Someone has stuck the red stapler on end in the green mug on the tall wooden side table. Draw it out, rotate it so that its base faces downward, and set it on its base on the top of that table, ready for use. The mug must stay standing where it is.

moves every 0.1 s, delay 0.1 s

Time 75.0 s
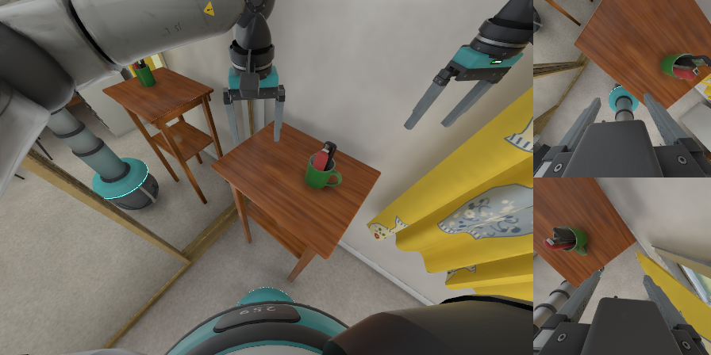C553 R589564339500600501599500511080e602495272 L493570333500600501600500510080e433520303

hold
L504501501502502499500
L511503502504506499500
L519504503507510498500
L524506503509512497500
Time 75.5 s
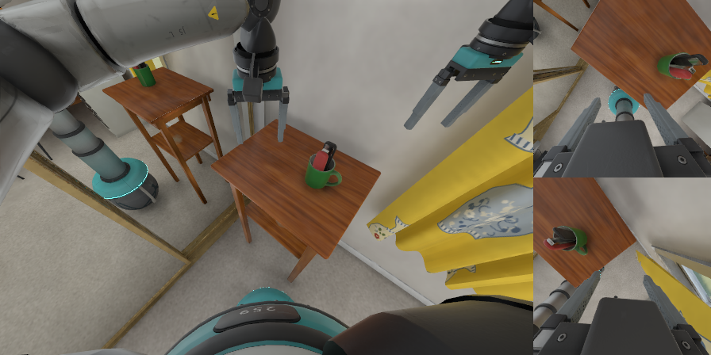C553 R589564339500600501599500511080e602495272 L497571334502600507600498502080e435521303

L527507504510514497500
L528507505511515497500
L529507505511515496500
L530507504511515496500
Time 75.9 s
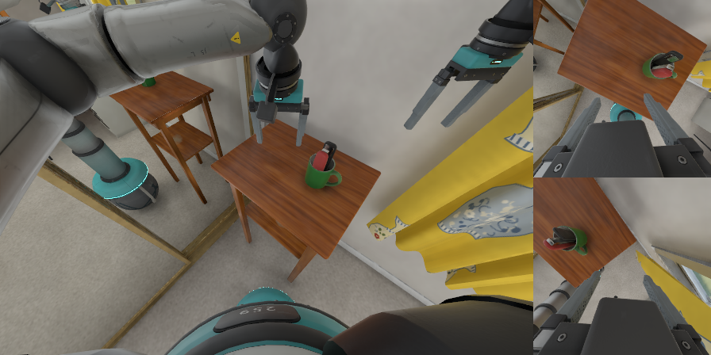C553 R589564339500600501599500511080e602495272 L509574336510597521598495480080e439523304

L530508504511515497500
L529508504511515497500
L529508504510515496500
L529508504511515496500
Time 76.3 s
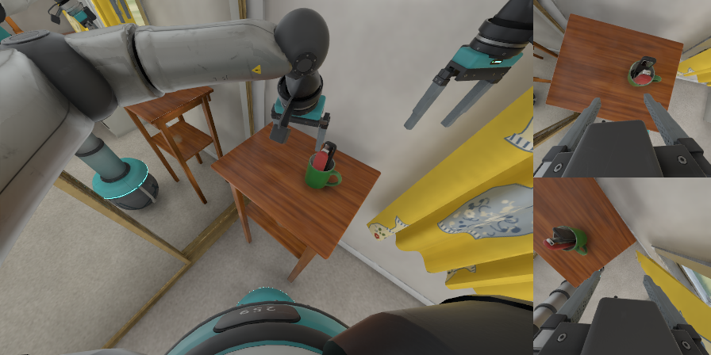C553 R589564339500600501599500511080e602495272 L522577337520592533590495457080e443526305

L527508504511514496500
L524507502509513497500
L520507502507511498500
L516505502506508498500
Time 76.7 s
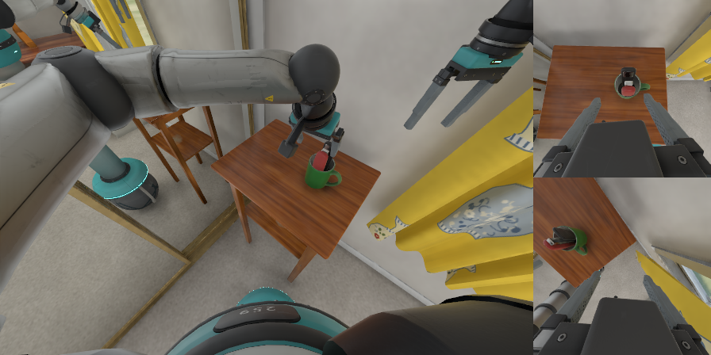C553 R589564339500600501599500511080e602495272 L533580339531586540580499440080e447529306

L510503501504505498500
hold
hold
L500502501500500500478
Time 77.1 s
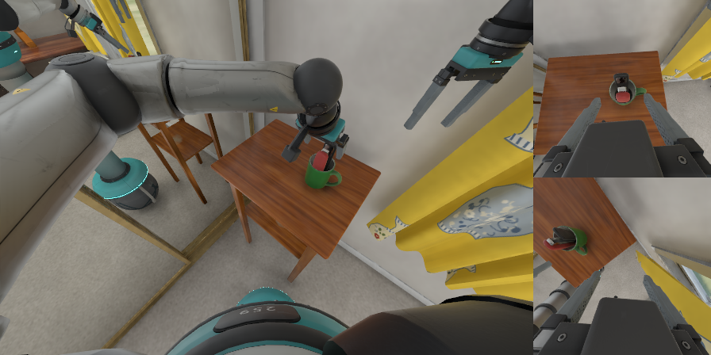C553 R589564339500600501599500511080e602495272 L535581339534584541577500436080e448530306

L502509502
L504518503
L505524504501500500500
L505527504
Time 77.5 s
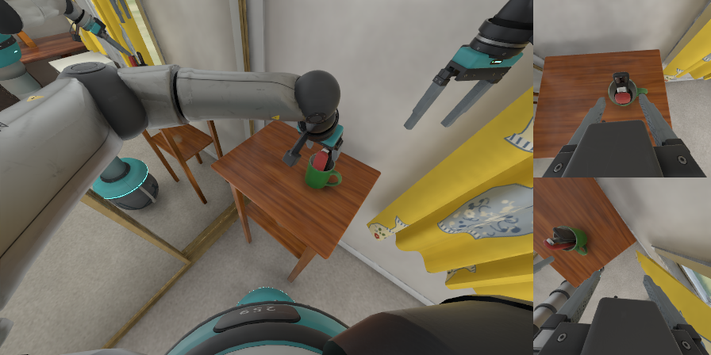C553 R589564339500600501599500511080e602495272 L537588340534584542577500436058e449533305

L504525504
L503521504500501499500
L503517503
L502513502
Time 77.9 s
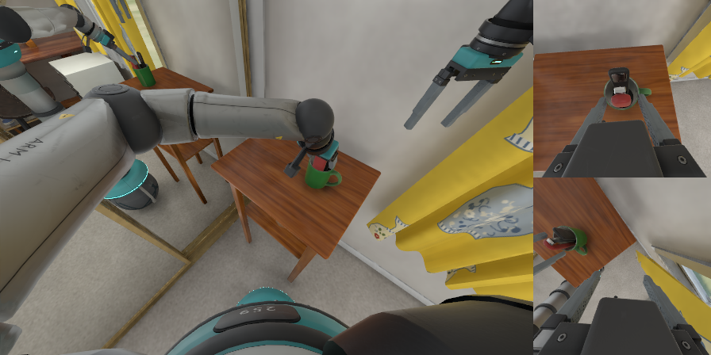C553 R589564339500600501599500511080e602495272 L538597342535584542577500436058e451539305

hold
L500502500
hold
L499500500500500500460
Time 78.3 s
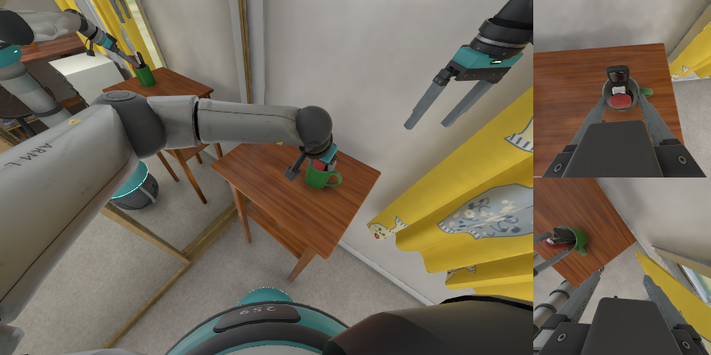C553 R589564339500600501599500511080e602495272 L539599342535584542577500436058e452540305

L500500500501500500460
L500500500501500500460
L500500500500500500460
L500500500499500500464
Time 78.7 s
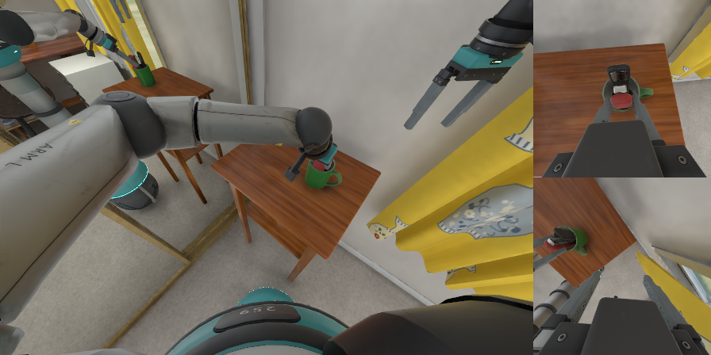C553 R589564339500600501599500511080e602495272 L539599342535583542577500436035e451540304

hold
L500500500500500500500
hold
hold
L500491500
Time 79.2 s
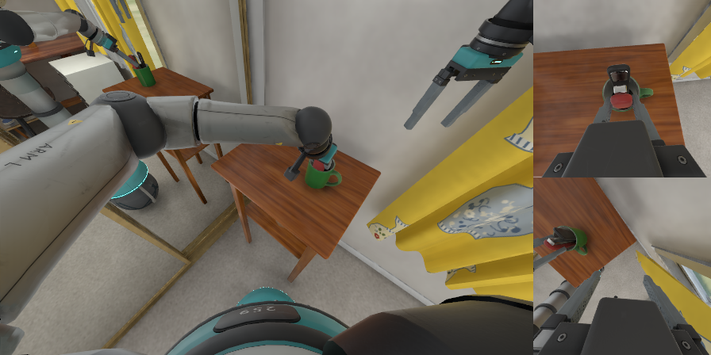C553 R589564339500600501599500511080e602495272 L539599342535583542577500436035e451540304

L500481500
L500470500
L500463500
L500458500
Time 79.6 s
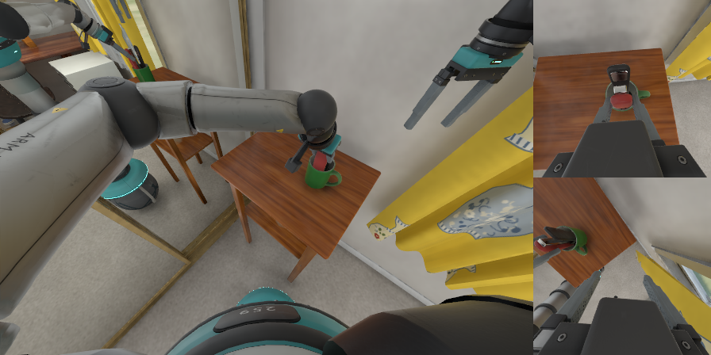C553 R589564339500600501599500511080e602495272 L538588342535584542577500436035e451533305

L501456500
L501462500
L501471500
L500484501
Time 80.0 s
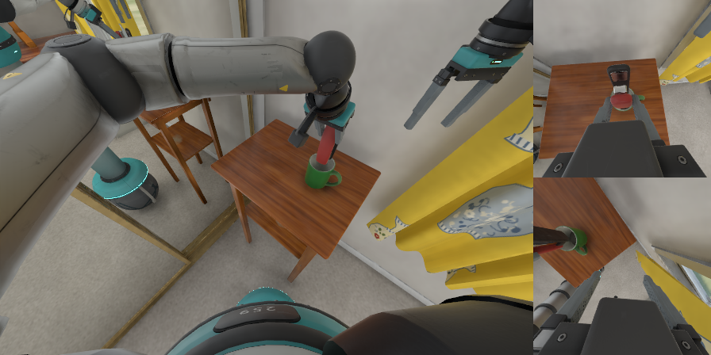C553 R589564339500600501599500511080e602495272 L539572342535584542577500436035e451524306

L500494501
hold
hold
L496498497497497499500
L492496494493493499500e497502500
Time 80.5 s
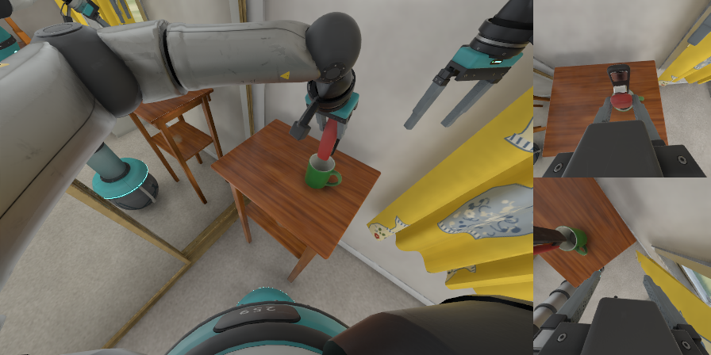C553 R589564339500600501599500511080e602495272 L538570342535584542577500436035e450523306

L488496492489491498500
L486498490486489498500
L485502490485488498500
L486506489485488498500
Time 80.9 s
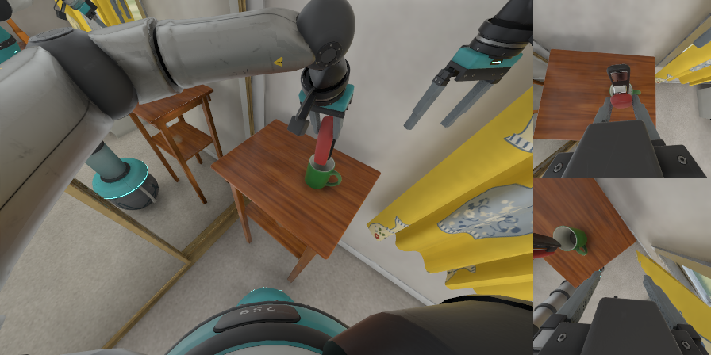C553 R589564339500600501599500511080e602495272 L533570338532589531585487449035e448525306

L487509489485488497500
L487511490485487497500
L490513491485487498500
L491515492485488498500
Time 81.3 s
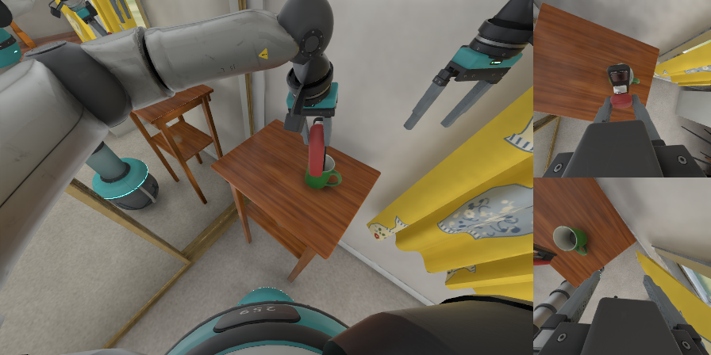C553 R589564339500600501599500511080e602495272 L527574334531594516592474470035e444529305

L493516493485488498500
L493516493485488498500
L494516493485488498500
L495516494485488497500
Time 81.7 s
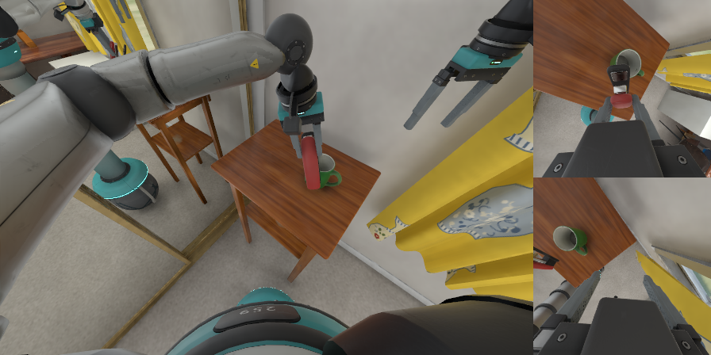C553 R589564339500600501599500511080e602495272 L524581331533594500594467494035e443535304

L496516495485488497500
L497515495485488498500
L497515495485488498500
L498516495485488498500
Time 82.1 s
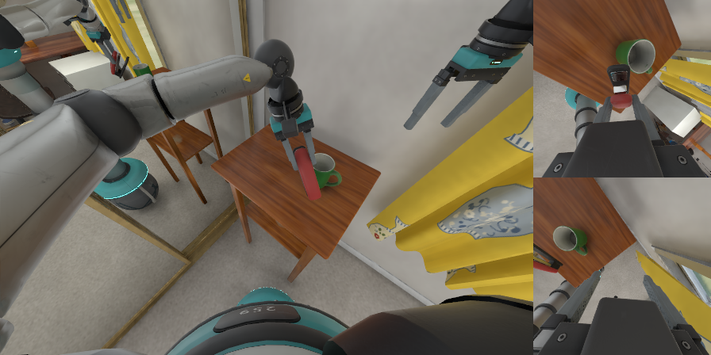C553 R589564339500600501599500511080e602495272 L523588328538591485592465519035e442541303

L498517495485487498500
L498516496485488498500
L498516496485488497500
L499515496485488497500
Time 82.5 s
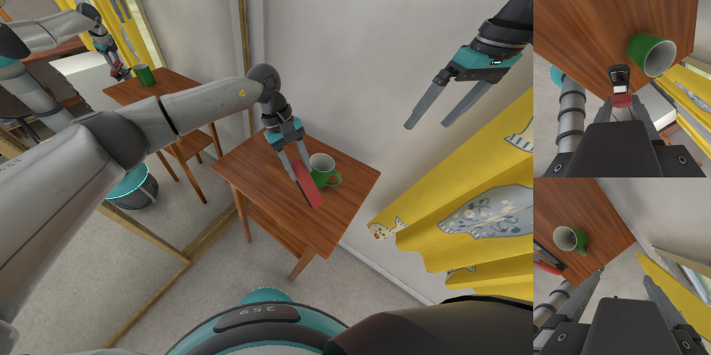C553 R589564339500600501599500511080e602495272 L522596327544585472585470543035e441548301

L499516497485487498500
L500516498485488498500
L500516498485488498500
L500515498485488498500
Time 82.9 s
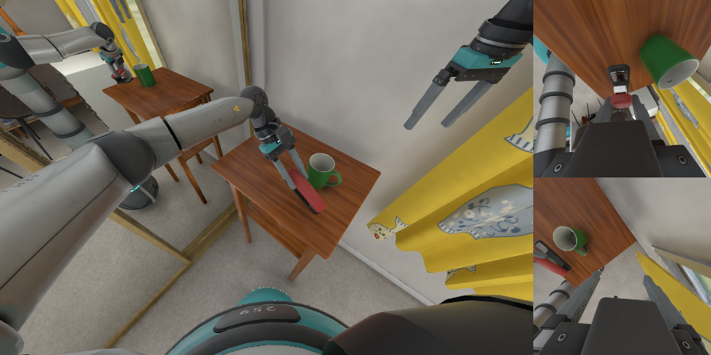C553 R589564339500600501599500511080e602495272 L522603325554576463574479564035e442554299

L500514498487489498500
L501513498488490498500
L501511499489491498500
L500510499490492498500
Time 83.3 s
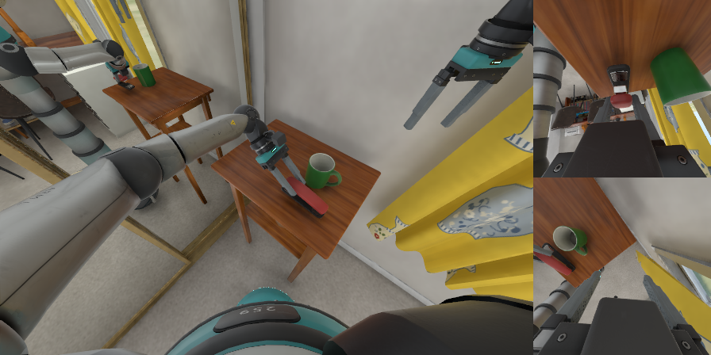C553 R589564339500600501599500511080e602495272 L522609325562566458562491578035e443560297

L500512499493494499500
L500513500496497499500
L501513500498499499500
L500510500
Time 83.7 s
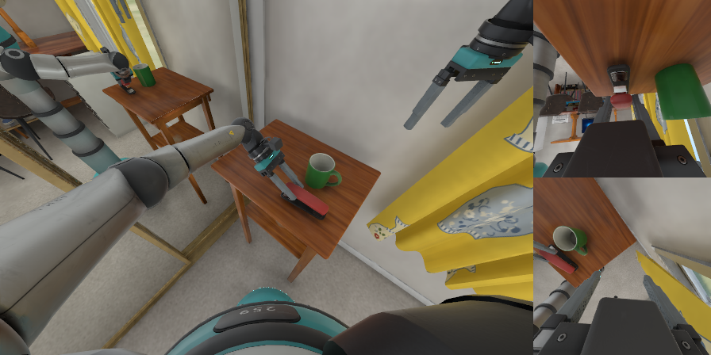C553 R589564339500600501599500511080e602495272 L522615324566561457556498583035e446563295

L499506499
hold
L500501500
hold
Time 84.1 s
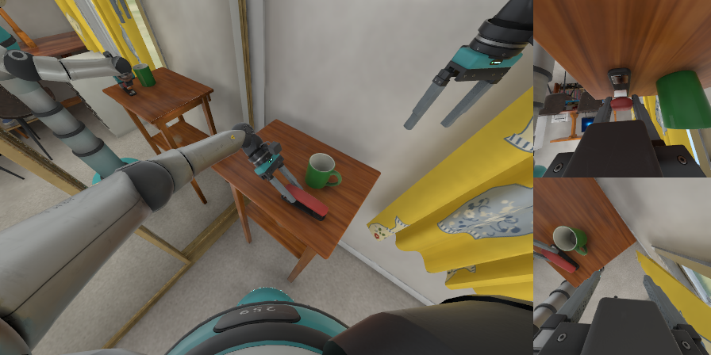C553 R589564339500600501599500511080e602495272 L522617324567561457556498583035e446563295

hold
L500501500500500500523
hold
hold
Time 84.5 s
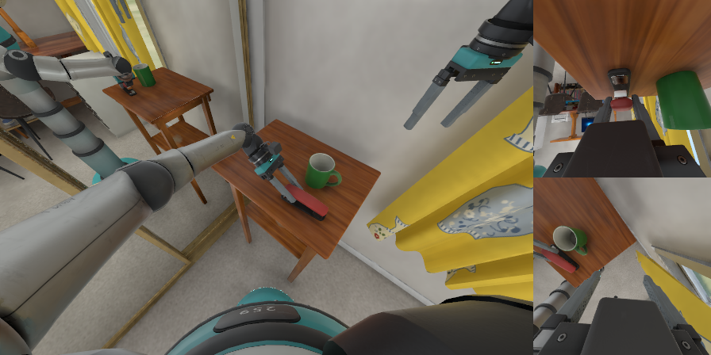C553 R589564339500600501599500511080e602495272 L522617324566561457556498583039e447563295

hold
hold
hold
L499498500500500500522
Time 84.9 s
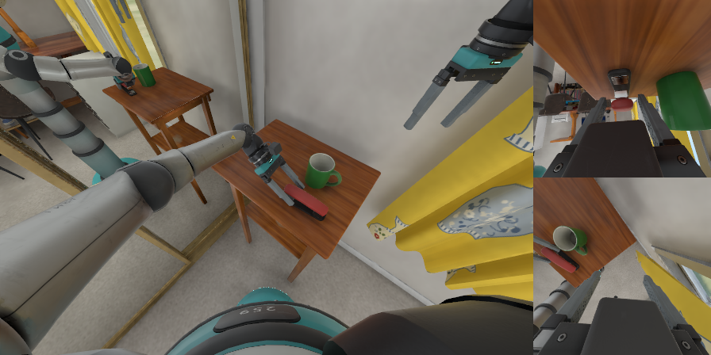C553 R589564339500600501599500511080e602495272 L522617324566561457556498583058e447563295

L496489502
L492479506
L488469509
L486462510
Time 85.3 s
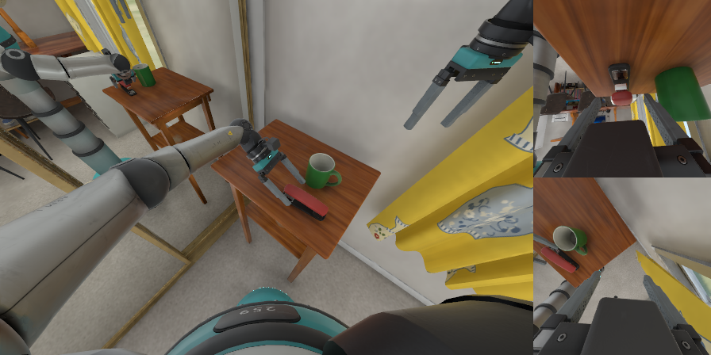C553 R589564339500600501599500511080e602495272 L520613325566561457556498583080e444562296

L485460509
L485462509
L488468508
L491476506
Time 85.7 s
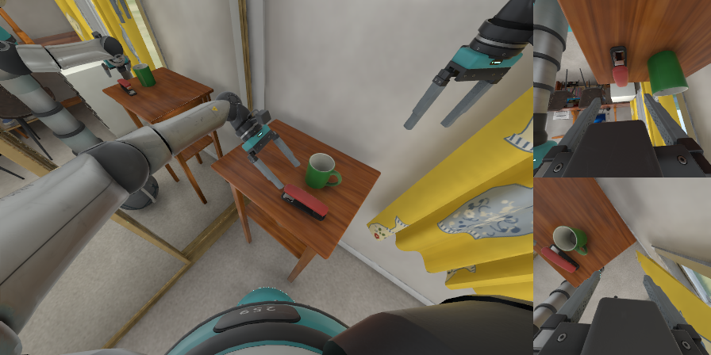C553 R589564339500600501599500511080e602495272 L513594330567561457556498583080e437553299

L495486503
hold
hold
hold
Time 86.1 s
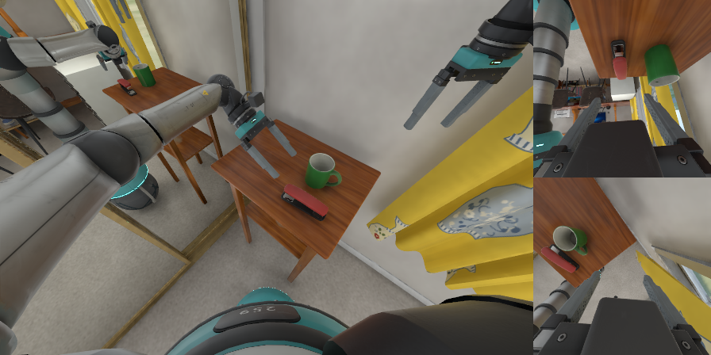C553 R589564339500600501599500511080e602495272 L511589331566561457556498583080e436551299

hold
hold
hold
hold
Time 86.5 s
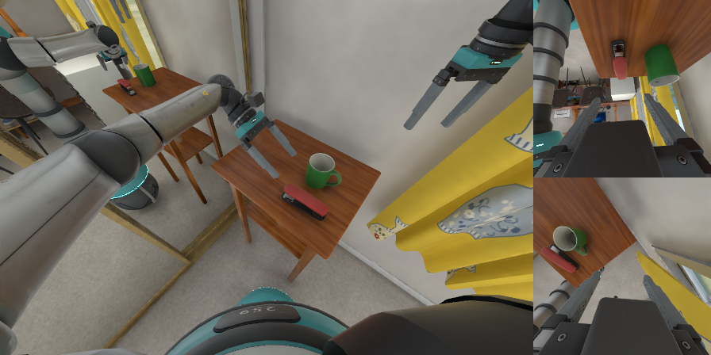C553 R589564339500600501599500511080e602495272 L511590331567561457556498583080e436551299

hold
hold
hold
hold
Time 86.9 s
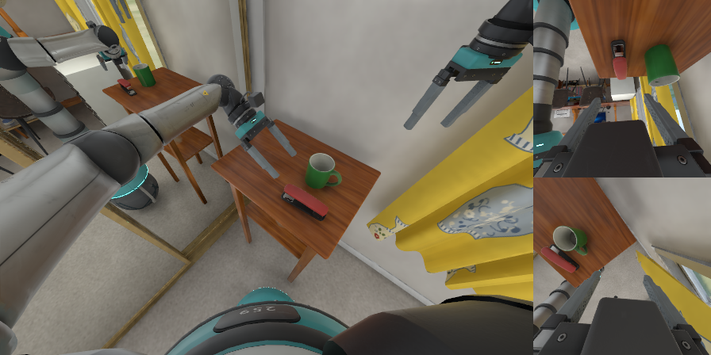C553 R589564339500600501599500511080e602495272 L511590331567561457556498583080e436551299

done
